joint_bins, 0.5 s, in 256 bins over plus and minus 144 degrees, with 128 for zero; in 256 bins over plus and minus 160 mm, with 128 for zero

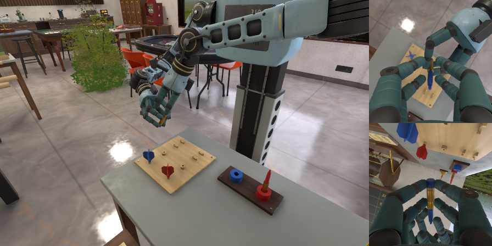R joints 15 36 -28 100 -83 53 6, 489 -62 146, 25 90 -36, -94 14 -30, 8, tips 19 -11 131, 19 12 130, -19 12 130, -19 -12 131. L joints 100 24 -106 101 89 -50 110, 485 -46 205, 21 -41 -89, -85 -52 4, 15, tips 19 16 131, 19 -16 131, -19 -16 131, -19 16 131. Torso joints 747. Base. Camera 828 403 487, -59 -61 -53, -71 70 -2

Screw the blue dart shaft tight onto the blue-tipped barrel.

128 128 128 128 128 128 128 0 128 128 128 128 128 128 128 128 128 128 128 128 127 130 128 127 130 128 161 35 128 128 128 128 128 128 128 128 128 128 128 128 128 128 128 128
